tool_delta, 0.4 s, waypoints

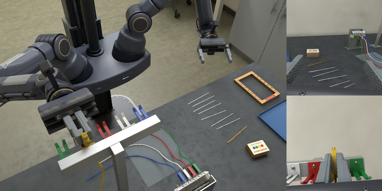R -111 410 267, 49 -28 -83, -86 0 -51, 9. L 318 760 878, 4 7 -100, -100 -1 -4, 110. Base. Camera 936, 0 75 66, 100 0 0

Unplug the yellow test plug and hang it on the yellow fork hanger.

R500500500500500500515 L500500500500500500500 B500500500
